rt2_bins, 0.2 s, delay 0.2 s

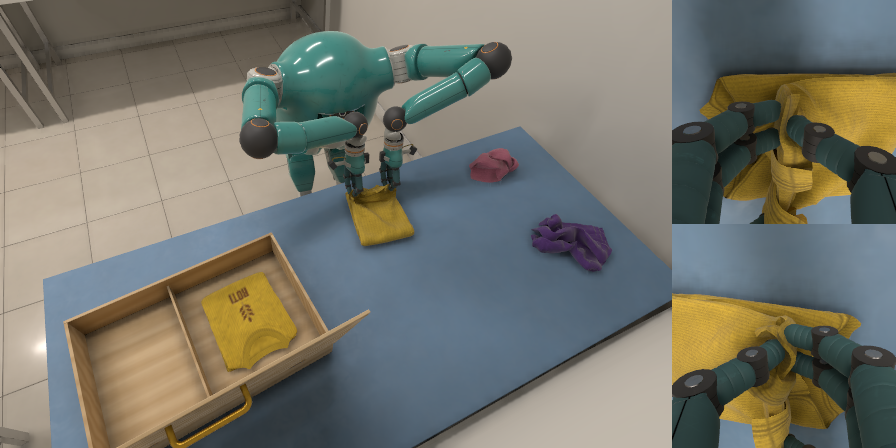R 383 -29 71, 25 -1 -97, -97 0 -25, 0, tips 0 -7 143, 12 8 145, -12 9 145. L 392 95 70, 25 -1 -97, 97 -3 26, 1, tips 0 10 143, 12 -9 145, -12 -8 145. Base. Camera 1104 -397 1030, -53 23 -82, 33 94 5

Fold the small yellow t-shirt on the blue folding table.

0 124 129 118 128 125 128 255 128 128 128 128 128 128 128 128 128 124 128 118 128 127 128 255 128 128 128 128 128 128 128 128 128 128 128 128
